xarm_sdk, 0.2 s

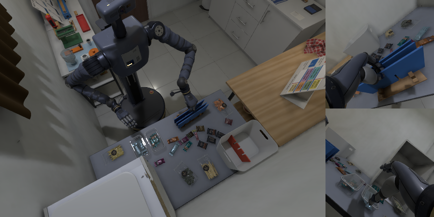R 371 -233 153, 79 4 -62, 61 13 78, 96, tips 15 -12 123, 21 106 124, 4 106 125, -13 107 122, -28 104 102. L 531 169 120, 17 -1 -98, -98 7 -18, 1, tips 15 -39 124, 24 -55 125, 7 -55 125, -10 -40 59, -21 -40 54. Base. Camera 830 -277 1274, -34 23 -91, 62 79 -3
right.set_servo_cartesian([370.9, -233.1, 152.8, 128.3, 4.4, 96.1])
right.set_gripper_position(850)
right.move_thumb(15.0, -12.1, 123.1)
right.move_index(21.1, 105.7, 124.2)
right.move_middle(4.0, 106.3, 125.3)
right.move_ring(-12.5, 106.7, 121.6)
right.move_little(-28.1, 104.4, 102.2)
left.set_servo_cartesian([531.4, 169.0, 119.8, -169.9, -0.1, -93.9])
left.set_gripper_position(12)
left.move_thumb(15.1, -38.9, 124.0)
left.move_index(23.9, -55.2, 125.1)
left.move_middle(6.9, -55.4, 124.6)
left.move_ring(-9.5, -39.8, 58.9)
left.move_little(-21.2, -39.9, 53.6)
base.move(0.0, 0.0, 0.0)

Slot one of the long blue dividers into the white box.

right.set_servo_cartesian([371.2, -233.2, 152.7, 128.3, 4.4, 96.1])
right.move_thumb(14.9, -12.0, 123.1)
right.move_index(21.1, 105.6, 124.3)
right.move_ring(-12.6, 106.7, 121.6)
left.set_servo_cartesian([532.5, 169.4, 133.4, -176.0, -0.1, -93.9])
left.set_gripper_position(0)
left.move_thumb(16.1, -53.5, 118.9)
left.move_index(22.5, -48.1, 122.6)
left.move_middle(6.2, -49.2, 121.5)
left.move_ring(-9.6, -40.8, 56.7)
left.move_little(-21.1, -40.7, 52.2)
